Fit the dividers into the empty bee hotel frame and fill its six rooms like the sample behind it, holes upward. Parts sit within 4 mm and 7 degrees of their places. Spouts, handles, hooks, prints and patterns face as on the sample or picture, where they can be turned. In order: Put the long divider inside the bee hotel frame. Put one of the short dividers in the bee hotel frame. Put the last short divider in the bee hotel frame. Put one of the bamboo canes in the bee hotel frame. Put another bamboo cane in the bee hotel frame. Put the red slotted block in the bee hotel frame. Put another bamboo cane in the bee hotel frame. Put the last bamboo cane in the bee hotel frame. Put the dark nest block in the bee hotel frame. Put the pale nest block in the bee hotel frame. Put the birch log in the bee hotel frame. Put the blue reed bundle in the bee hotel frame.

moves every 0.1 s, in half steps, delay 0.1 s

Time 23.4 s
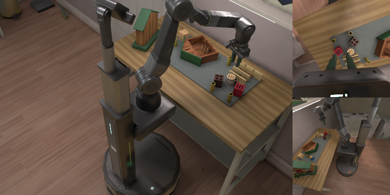C549 R620782562500600500453500588030e536686549

hold
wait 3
R496498498
hold
hold
hold
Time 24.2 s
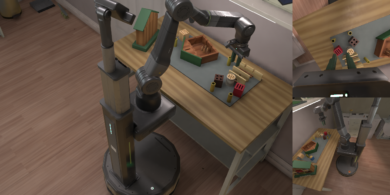C549 R620782562500600500453500588030e536686549

R497502500
R497516500e500516500
R498532501e500534500
R498546501e501544502
R497550500e503544500
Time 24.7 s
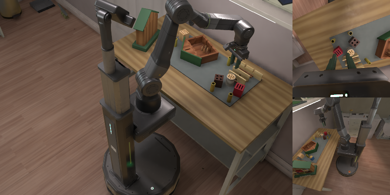C549 R620789562500600500453500588030e536692549

R497548500e503542500
R497538500e500540500
R497532500e497540500
R497520500e494534499
hold
